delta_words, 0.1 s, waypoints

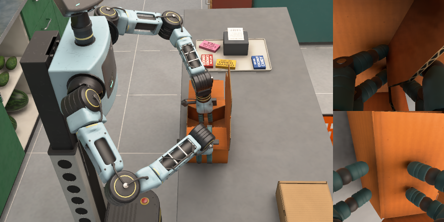R 81 1128 1002, 10 82 56, 5 -57 82, 40, tips 19 -28 113, 19 27 112, -19 29 113, -19 -29 113. L 101 1192 1200, 10 99 5, 6 -6 100, 0, tips 17 7 130, 19 -6 129, -19 -3 129, -19 10 132. Base. Camera 2070, -4 68 73, 100 5 0

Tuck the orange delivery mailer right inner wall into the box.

R right 1 down 18 away 7 tipnear 12 tipleft 1 open 2t500499499i500503502m500500500r500500500 L up 3 near 1 tipleft 5t501474484i500534475m500531475r500459469 B500500500
